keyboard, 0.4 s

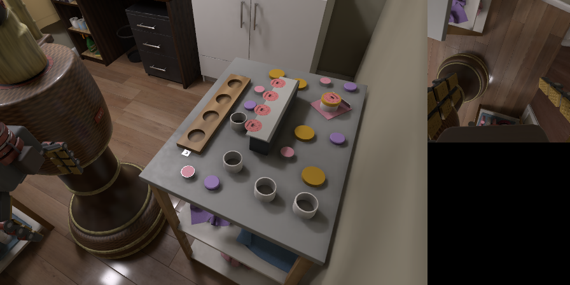R -348 441 238, 0 100 0, -10 0 -100, 132. Base. Camera 601, -6 76 65, 100 7 0

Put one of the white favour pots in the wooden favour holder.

> f28
